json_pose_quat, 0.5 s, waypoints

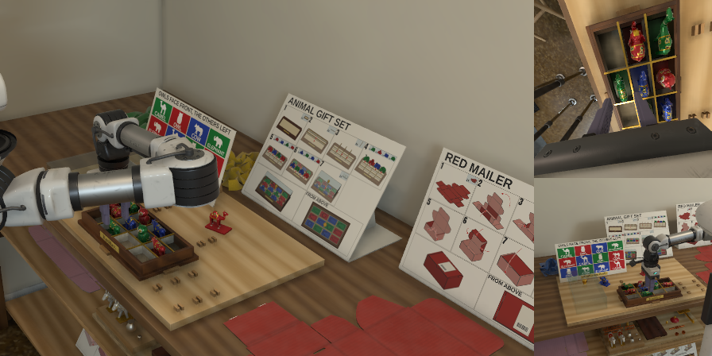R 576 174 89, 0 0 -100, 100 0 0, 38. Base. Camera -77 -1132 913, 58 68 -44, 78 -62 5
{"arm": {"position": [0.576, 0.174, 0.089], "rotation": [0.003, -0.708, -0.706, 0.000], "gripper": 0.038}, "base": [0.000, 0.000, 0.000]}

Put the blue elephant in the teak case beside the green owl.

{"arm": {"position": [0.633, 0.220, 0.118], "rotation": [0.003, -0.790, -0.613, -0.001], "gripper": 0.041}}
